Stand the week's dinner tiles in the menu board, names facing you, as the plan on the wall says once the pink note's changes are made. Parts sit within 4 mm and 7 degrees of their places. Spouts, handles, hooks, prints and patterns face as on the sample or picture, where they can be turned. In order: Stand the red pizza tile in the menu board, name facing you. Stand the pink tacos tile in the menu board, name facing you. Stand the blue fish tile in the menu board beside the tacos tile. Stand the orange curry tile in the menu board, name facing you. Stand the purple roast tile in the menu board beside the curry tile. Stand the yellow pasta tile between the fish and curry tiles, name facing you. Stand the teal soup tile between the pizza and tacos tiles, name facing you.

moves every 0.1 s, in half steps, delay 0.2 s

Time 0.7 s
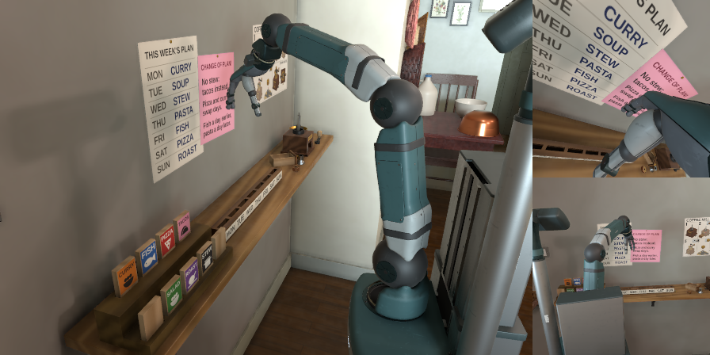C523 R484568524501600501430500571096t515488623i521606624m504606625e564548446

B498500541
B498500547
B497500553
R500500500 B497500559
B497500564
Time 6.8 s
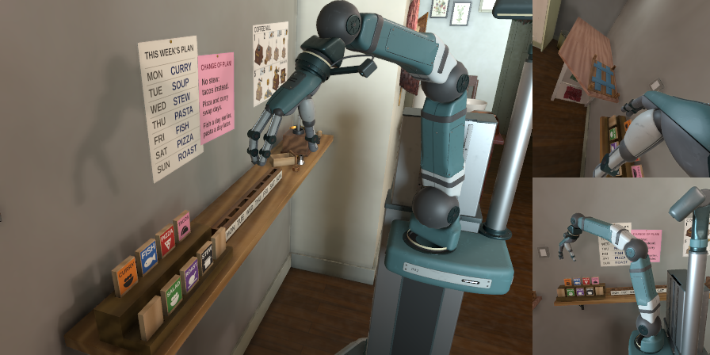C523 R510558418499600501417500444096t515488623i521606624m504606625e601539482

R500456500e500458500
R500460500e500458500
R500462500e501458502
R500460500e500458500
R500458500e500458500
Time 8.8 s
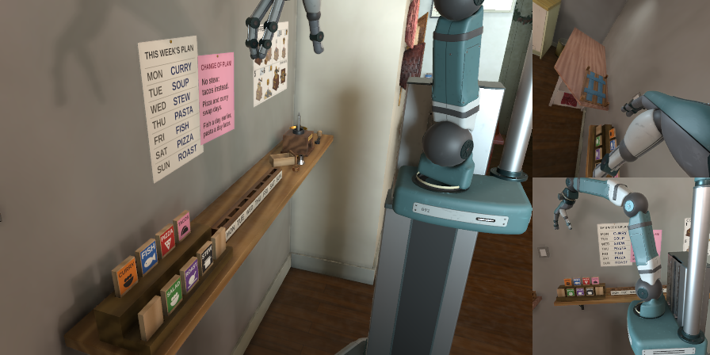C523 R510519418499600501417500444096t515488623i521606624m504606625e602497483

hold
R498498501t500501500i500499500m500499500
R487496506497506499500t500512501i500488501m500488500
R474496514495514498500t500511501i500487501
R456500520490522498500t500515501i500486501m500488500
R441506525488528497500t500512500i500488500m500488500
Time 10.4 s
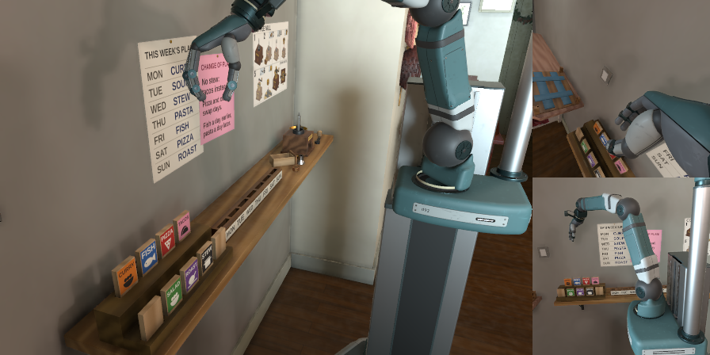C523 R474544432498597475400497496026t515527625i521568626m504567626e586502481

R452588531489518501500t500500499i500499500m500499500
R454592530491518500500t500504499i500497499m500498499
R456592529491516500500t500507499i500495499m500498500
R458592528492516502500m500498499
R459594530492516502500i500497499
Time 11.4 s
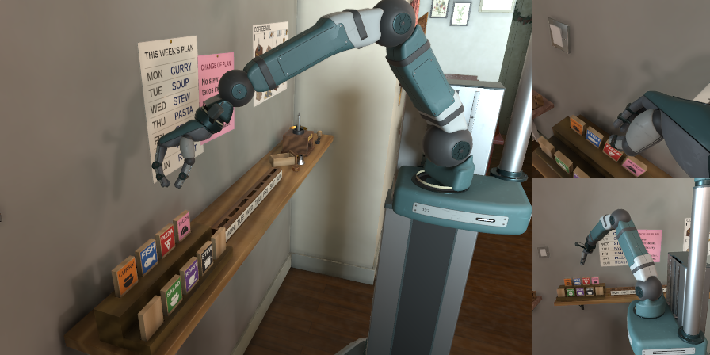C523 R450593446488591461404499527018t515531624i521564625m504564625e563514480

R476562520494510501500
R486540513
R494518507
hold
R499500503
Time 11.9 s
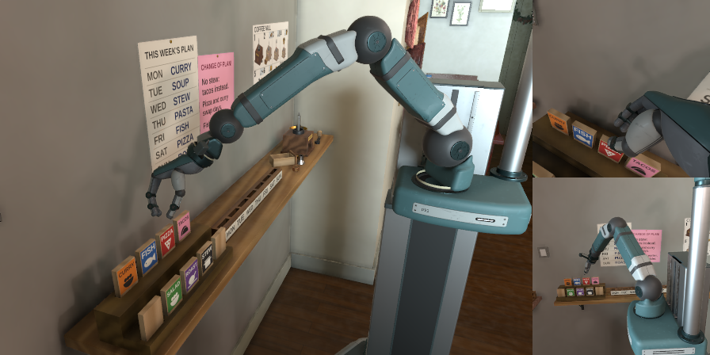C523 R443610451485589458406500535020t515529624i521565625m504565625e555521480

hold
R500502500
R500516500498502501500
R502532499
R500542500
R500544500t500501500
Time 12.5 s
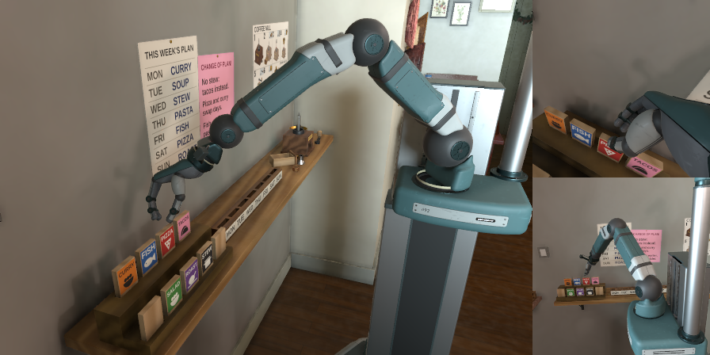C523 R443614451484589458407500536020t515529624i521565625m504565625e554522480

R500540500t500505499i500497499m500498499
R500534500t500505500i500496500m500495500
R500522500
Rt500502501i500497501m500496501
R500502500t500503500i500496500m500495500
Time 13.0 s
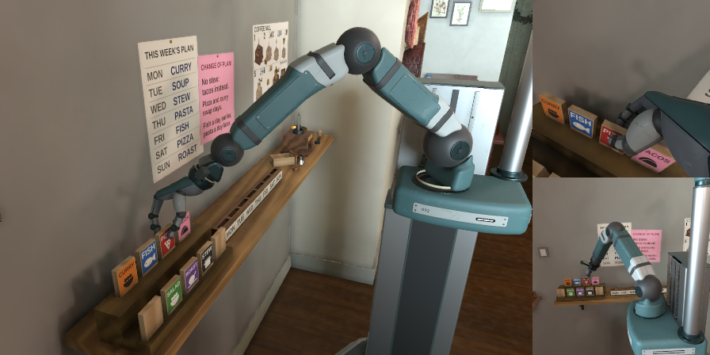C523 R443623451484589457407500536013t515534624i521561625m504561625e550526479

Rt500504500i500495500m500495500
R500500500t500501500i500494500m500499500
Rt500503499i500498499m500499499
Rt501508497i500497498m500498498
Rt501510497i500497498
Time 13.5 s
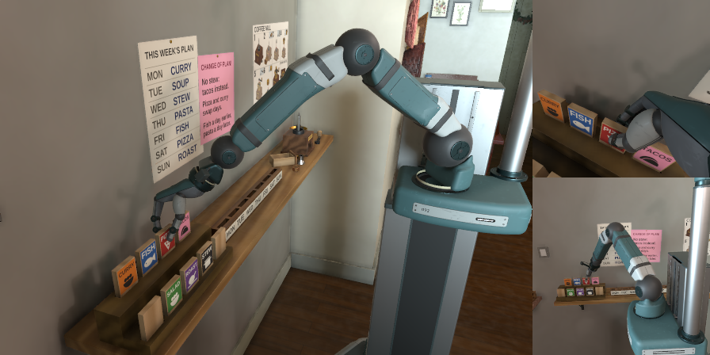C523 R443624451484589457407500536009t515534625i521558626m504558626e550526479

R500496500i500496498m500497499
R500480500i499495498
R500460500t500508498
R500440500
R503422501
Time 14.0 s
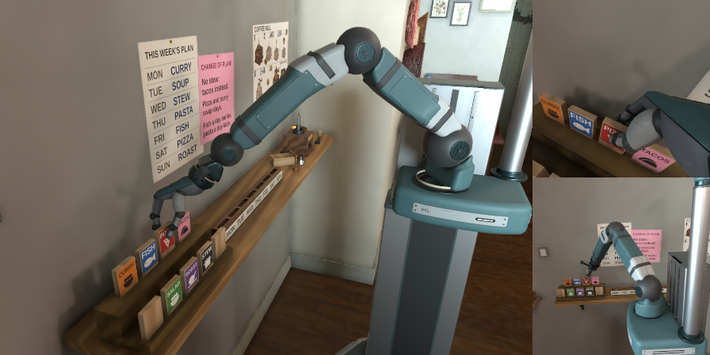C523 R443620451484589457407500536008t515535624i521558625m504558625e551524479

R517412503
R533416505
R544444504
R546476503502498499500
R528496503
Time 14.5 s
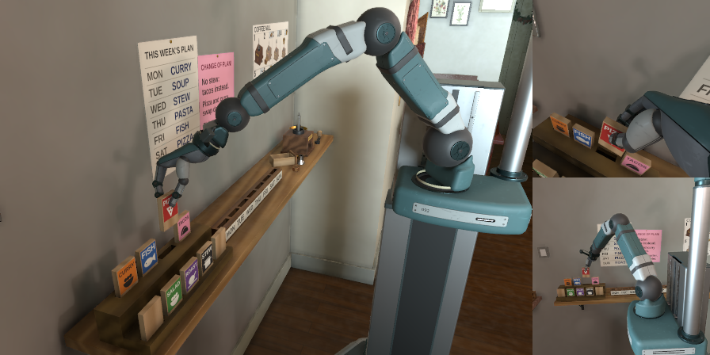C523 R449600452484589457407500536008t515535624i521558625m504558626e563514481

hold
R502500499
hold
B499500500
B492500500
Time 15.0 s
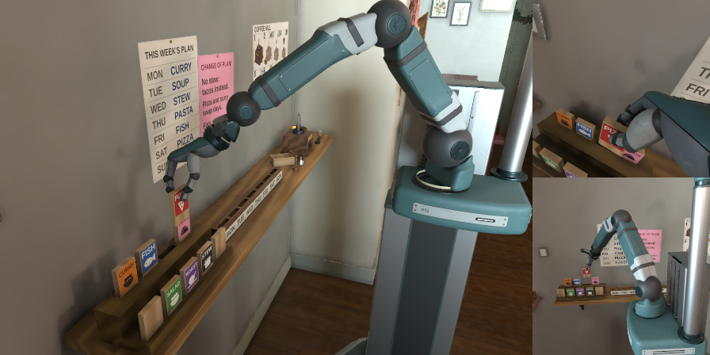C523 R453599453484589458406500535008t515535624i521558625m504558626e566512482

B480500501
B466500501
B454500500
B445500500
B440500500
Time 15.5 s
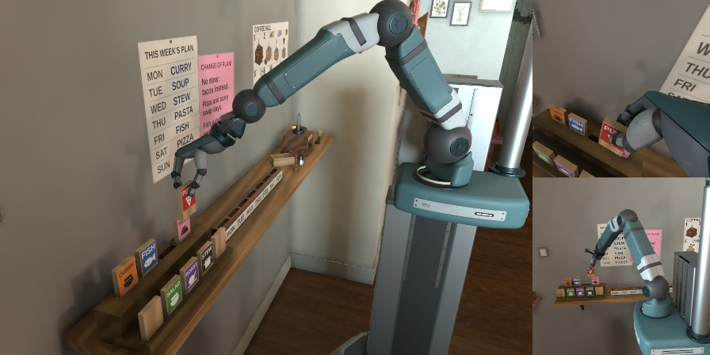C523 R458599464484589458406500535008t515535624i521558625m504558626e570512494

B439500500
B443500500
B449500500
B460500500
B473500500
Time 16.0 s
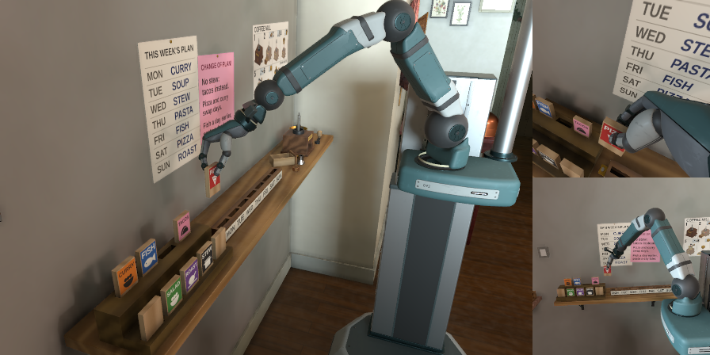C523 R469599494484589458406500535008t515535624i521558625m504558626e581512523

B487500500
hold
hold
hold
hold
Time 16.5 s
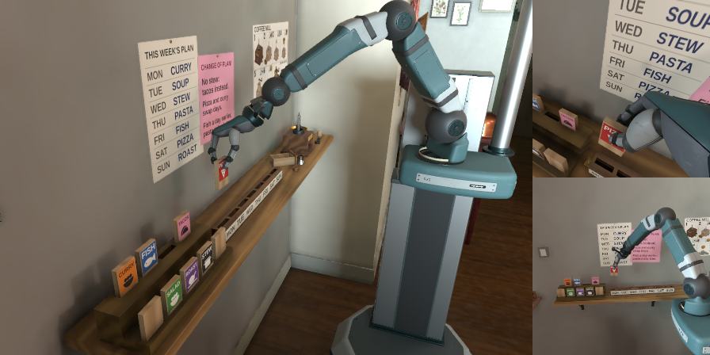C523 R471599500484589458406500535008t515535624i521558625m504558626e584512529

hold
hold
R499520498502498499500
R499542498504496498500t500506498i500496499
R497562499504496500500i500497499
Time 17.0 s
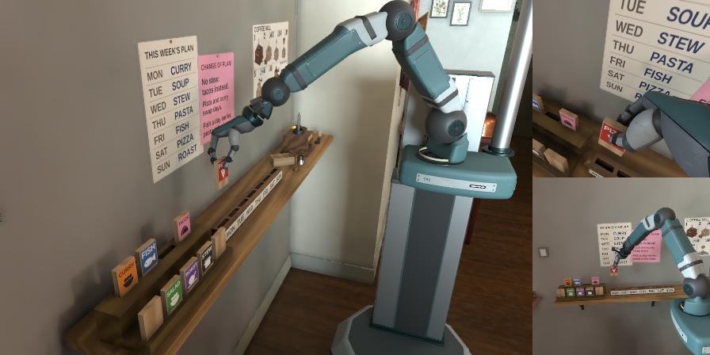C523 R471601500485590458406500534008t515535624i521558625m504558626e583512529

R497576499504496500500
R499578498t499505499
R500576500
R500562500i500497500
R500544500m500498499
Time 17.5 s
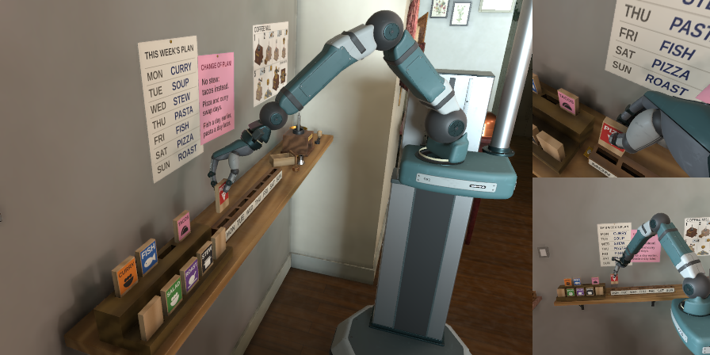C523 R471620500487591460405500531008t515535625i521558625m504558626e575519528

R502522499
R503508501
hold
Rt500505499
hold
hold
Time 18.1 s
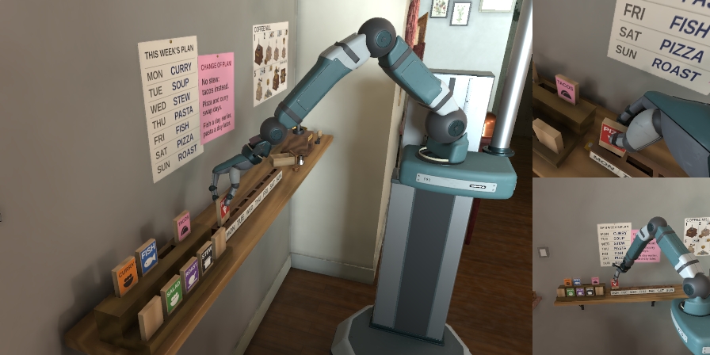C523 R471626500486591460405500531009t515535625i521558626m504558626e572522527

R500498500496504502500
R500500500494506505500
R500502500495504504500
R500506500
R500510500
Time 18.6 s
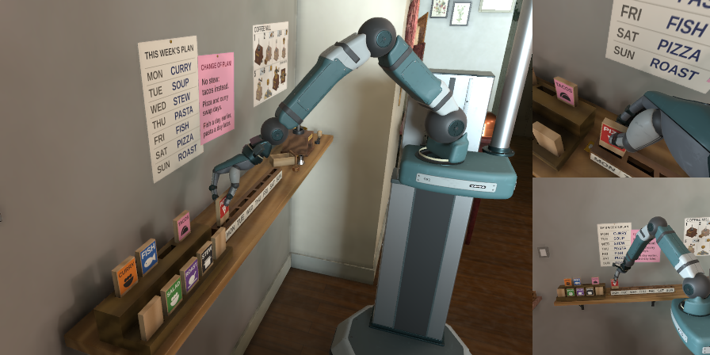C523 R471626500483589458406498534009t515535625i521558626m504558626e572522527

R501514502
R501516502
R501518502
R501518502
R501516502
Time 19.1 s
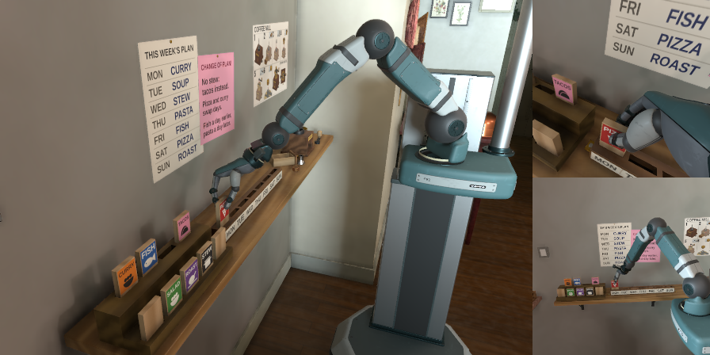C523 R471629500483589458406498534009t515535625i521558626m504558626e570524527

R500508500
R500502500
hold
hold
Rt501502499i500499499m500499499
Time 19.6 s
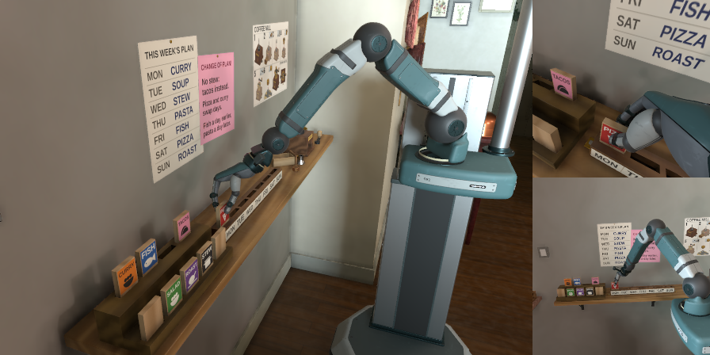C523 R471632500483589458406498534009t515535625i521558626m504558626e569525527

Rt500499500i500499500m500499500
Rt500498500i500502500m500502500
Rt500496500i500504500m500505500
Rt500494500i500508500m500508500
Ri500506500m500505500
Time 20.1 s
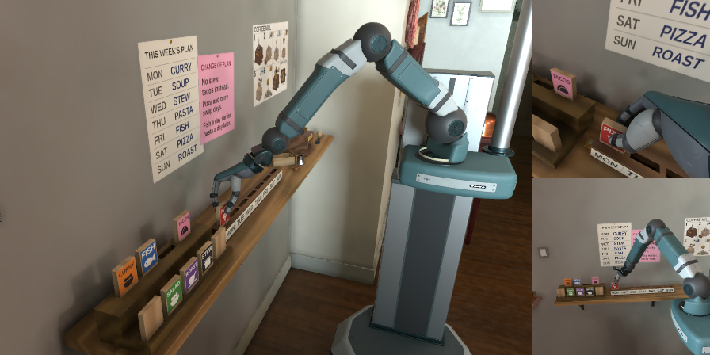C523 R471632500483589458406498534011t515533625i521559626m504559626e569525527

Rt500497500i500503500
hold
R500490500t500501500
R500472500
R500450500
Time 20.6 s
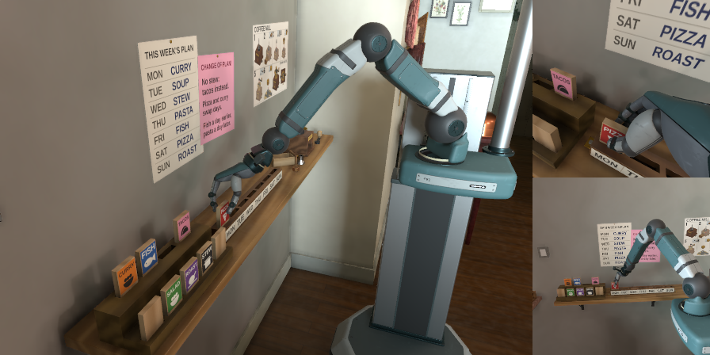C523 R471631500483589458406498534022t515528625i521565626m504565626e570524527

R502436499
R491430500
R473428499499502498500
R461444501
R456470500501502497500
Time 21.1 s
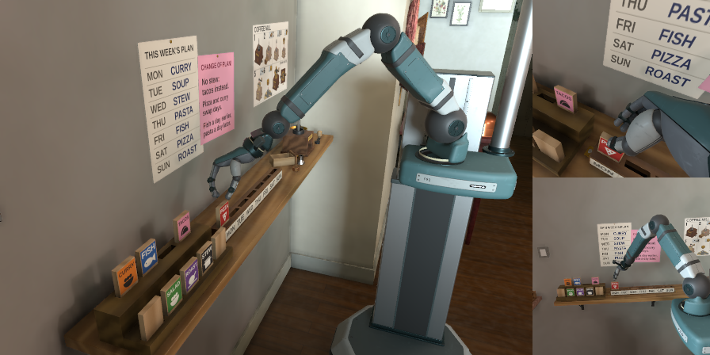C523 R470617500483589458406498534021t515529625i521565626m504565626e576518528

R467490500
R485498500
hold
hold
hold
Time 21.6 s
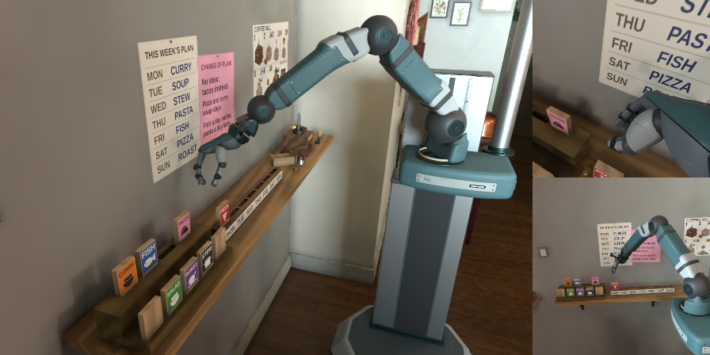C523 R462611500484589458406500535021t515529625i521565626m504565626e573521528

hold
R500500500 B504500500
B516500500
B531500500
B545500499
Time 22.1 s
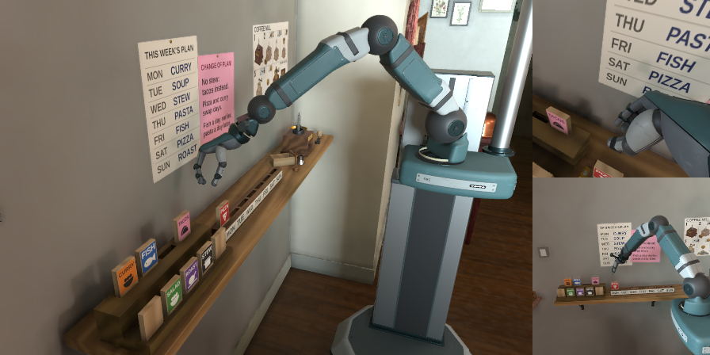C523 R462611500484589458407500535021t515529625i521565626m504565626e572521526

B553500499
B554500499
B548500500
B537500500
B522500500
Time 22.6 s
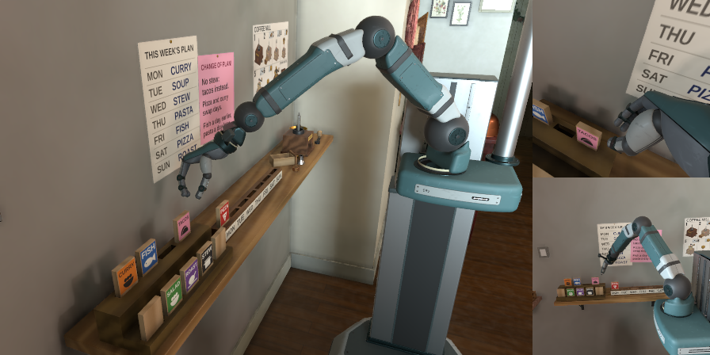C523 R452611473484589458407500536021t515529625i521565626m504565626e563521502

hold
hold
hold
hold
hold
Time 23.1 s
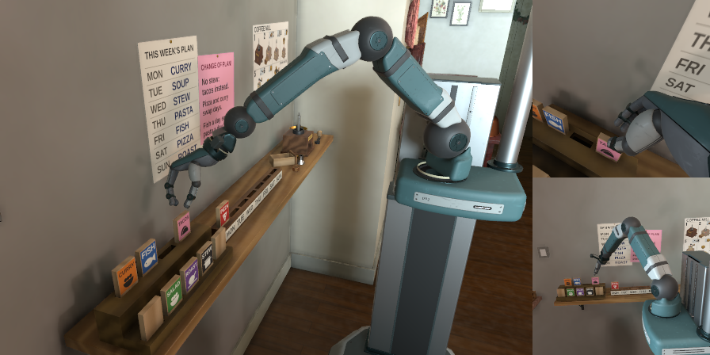C523 R450611469484589458407500536021t515529625i521565626m504565626e561521497

hold
hold
hold
R500516496500500500500
R498530492
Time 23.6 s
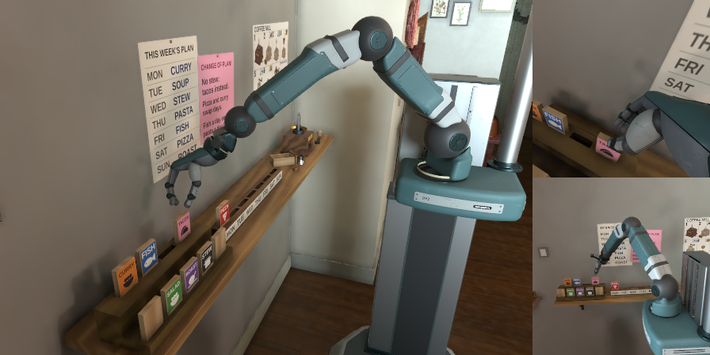C523 R450611469484589458407500536021t515529625i521565626m504565626e561521496

R497540495
R499542498500500500500t500503499i500498499m500499499
R500538500t500502500i500497500m500498500
R500534500t500506500i500494500m500495500
R500522500
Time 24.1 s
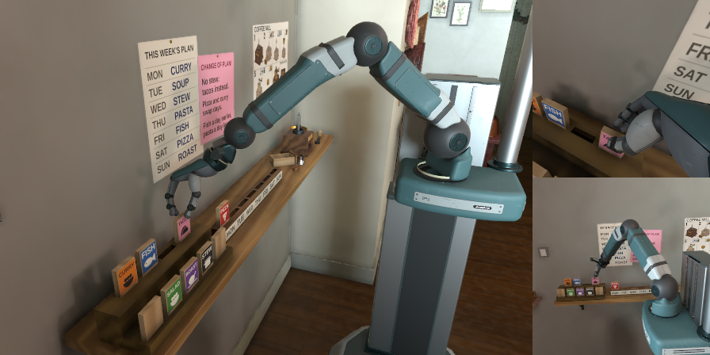C523 R450621468484589458406500535019t515530624i521564625m504564625e557525495

Rt500506500i500494500m500495500
R500502500t500506500i500494500m500495500
Rt500501500i500499500m500495500
R500500500t501504498i500497498m500499499
Rt501509497i500495498m500499499
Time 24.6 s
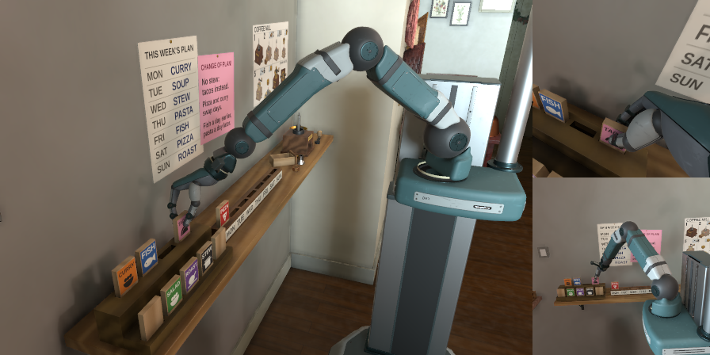C523 R449624468484589458406500535009t515535625i521558626m504559626e556526495

Rt501511496i500494498
Rm501498499
R500498500t501509497
R500484500
R500468500
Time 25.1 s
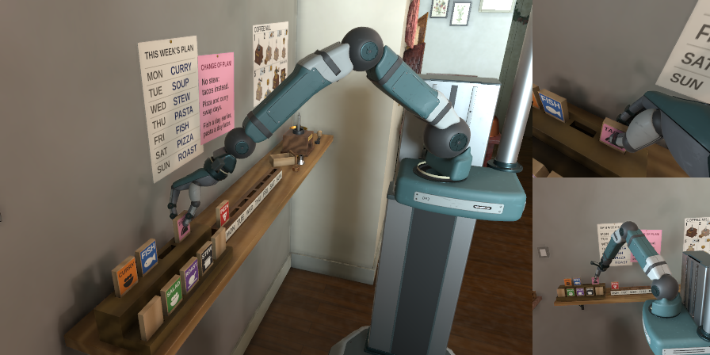C523 R449624468484589458406500535008t515536624i522558626m504559626e556526495

R502454499
R504446500
R521444503
R541448508
R545464508
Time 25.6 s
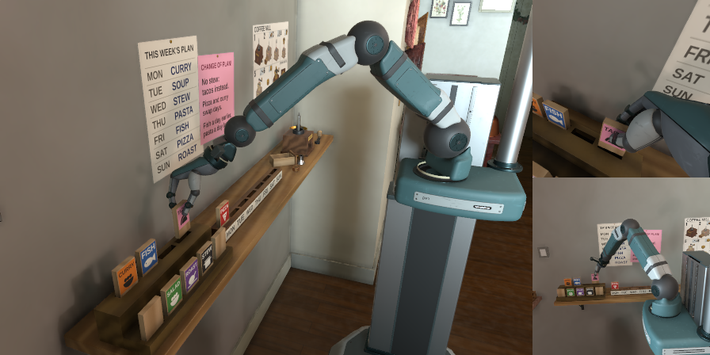C523 R450613468484589458406500535008t515536624i522558626m505559626e562520496

R537484505
R521498502
hold
hold
R500500500
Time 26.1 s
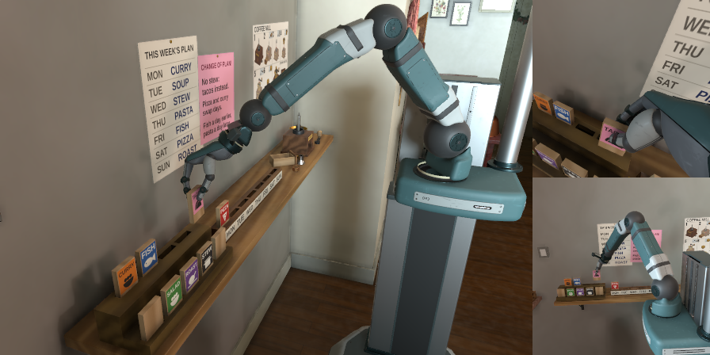C523 R459607469484589458406500535008t515536624i522558626m505559626e569514497

B499500500
B492500500
B480500500
B465500500
Rm500496498 B453500500
B445500500
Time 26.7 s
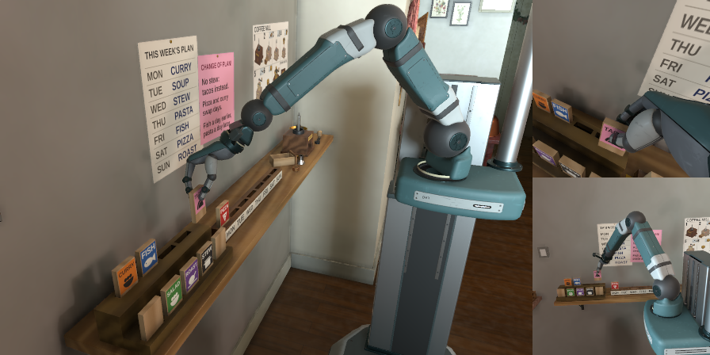C523 R462607476484589458406500535008t515536624i522558626m505559626e571514505

B440500500
B440500500
B442500500
B449500500
B460500500
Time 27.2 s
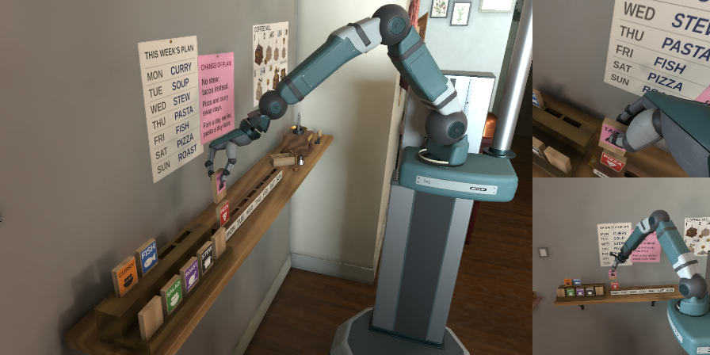C523 R473607506484589458406500535008t515536624i522558626m504559625e583514534

B473500500
B487500500
hold
hold
hold
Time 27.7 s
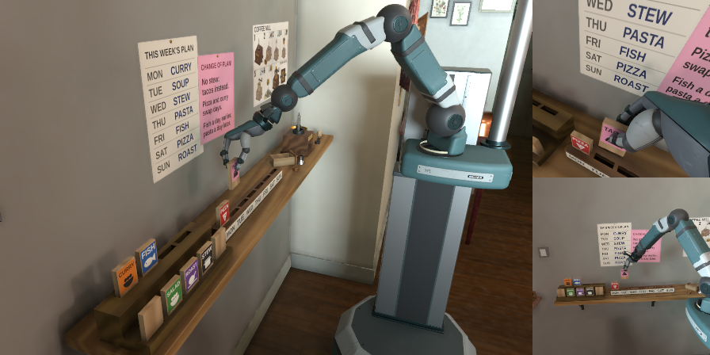C523 R478607518484589458406500535008t515536624i522558626m504559625e587514546

hold
hold
hold
hold
hold
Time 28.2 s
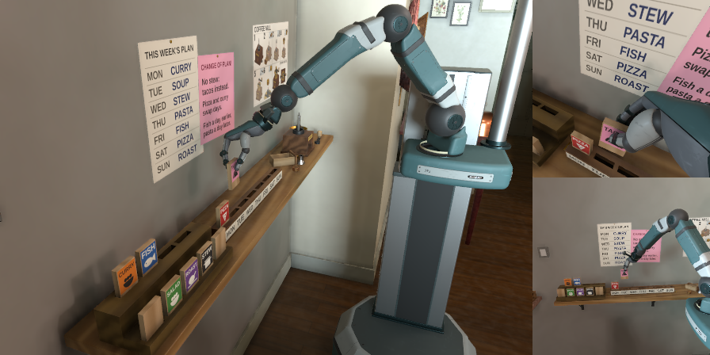C523 R478607517484589458406500535008t515536624i522558626m504559625e587514546

R510502522501502502500t502508498m500497499
R518508544503504503500t502507498
R526516561505504502500t502506499i499495498m500498499
R528530566505506502500
R519554546503504503500
